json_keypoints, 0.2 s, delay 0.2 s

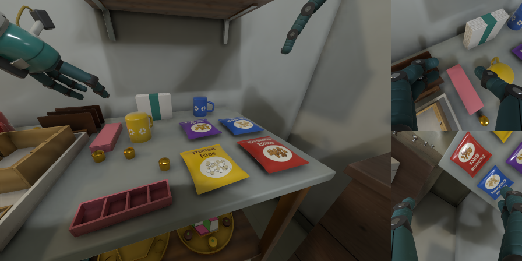R 427 -277 221, -1 0 -100, 64 77 -1, 126, tips 0 -75 146, 12 74 147, -12 74 147. L 544 214 126, 67 -24 -70, -35 -94 -1, 55, tips 0 37 145, 12 -35 147, -12 -36 147. Base. Head -6 28. Camera 192 -11 193, 88 -9 -47, -10 -99 0
{"right": {"points": [428.5, -277.1, 340.6, 380.9, -333.6, 221.1, 473.7, -220.8, 220.1], "thumb": [0.0, -74.9, 145.6], "index": [11.5, 73.7, 146.7], "middle": [-11.5, 73.7, 146.7]}, "left": {"points": [464.2, 243.0, 210.5, 531.3, 178.7, 125.8, 557.3, 249.2, 126.3], "thumb": [0.0, 36.7, 145.5], "index": [11.5, -35.4, 146.6], "middle": [-11.5, -35.7, 146.7]}, "base": [0.0, 0.0, 0.000], "head": [-0.104, 0.489]}

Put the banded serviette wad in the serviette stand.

{"right": {"points": [427.6, -275.5, 341.2, 380.0, -332.4, 221.9, 472.8, -219.6, 220.6], "index": [11.5, 73.6, 146.8], "middle": [-11.5, 73.6, 146.8]}, "left": {"points": [463.1, 244.3, 210.7, 530.3, 179.6, 126.2, 556.5, 250.4, 126.6], "index": [11.5, -35.7, 146.7], "middle": [-11.5, -35.6, 146.8]}, "base": [12.9, -15.4, -0.050], "head": [-0.106, 0.488]}
